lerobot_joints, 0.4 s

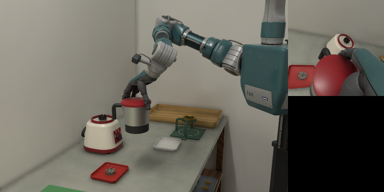R joints 123 49 -120 127 -104 99 -34, 468 -210 282, 15 6 -99, 32 -95 -1, 96, tips 0 -10 121, 23 116 119, 3 112 121, -17 106 119, -30 120 89. Torso joints 734. Base. Camera 795 840 579, -32 -92 -23, -95 32 0
{"j1.pos": 122.9, "j2.pos": 48.8, "j3.pos": -120.0, "j4.pos": 126.7, "j5.pos": -103.9, "j6.pos": 99.3, "j7.pos": -33.6, "grip.pos": 100, "thumb_x.pos": -0.1, "thumb_y.pos": -9.6, "thumb_z.pos": 120.9, "index_x.pos": 22.7, "index_y.pos": 115.9, "index_z.pos": 119.0, "middle_x.pos": 2.8, "middle_y.pos": 111.8, "middle_z.pos": 121.0, "ring_x.pos": -16.6, "ring_y.pos": 106.1, "ring_z.pos": 118.6, "little_x.pos": -30.0, "little_y.pos": 120.5, "little_z.pos": 88.9, "t1.pos": 734.2, "forward.pos": 0.0, "left.pos": 0.0, "turn_left.pos": 0.0}

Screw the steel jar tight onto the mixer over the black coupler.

{"j1.pos": 124.1, "j2.pos": 63.9, "j3.pos": -123.0, "j4.pos": 120.4, "j5.pos": -113.8, "j6.pos": 96.5, "j7.pos": -51.2, "grip.pos": 97, "thumb_x.pos": -0.1, "thumb_y.pos": 21.5, "thumb_z.pos": 125.3, "index_x.pos": 21.8, "index_y.pos": 105.8, "index_z.pos": 123.1, "middle_x.pos": 4.0, "middle_y.pos": 101.2, "middle_z.pos": 122.6, "ring_x.pos": -15.9, "ring_y.pos": 95.1, "ring_z.pos": 120.7, "little_x.pos": -29.6, "little_y.pos": 120.6, "little_z.pos": 89.1, "t1.pos": 734.6, "forward.pos": -0.1, "left.pos": 0.0, "turn_left.pos": 0.0}
